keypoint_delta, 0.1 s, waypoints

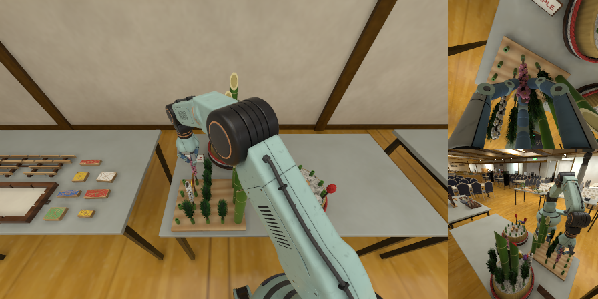R -147 592 483, 4 100 -4, 100 -4 -1, 17, tips 0 -16 146, 14 8 146, -15 8 147. Base. Camera 817, 0 73 68, 100 0 0

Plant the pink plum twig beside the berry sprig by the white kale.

R500455501515499499485500499t500509496i486492492m514493492 B500500500
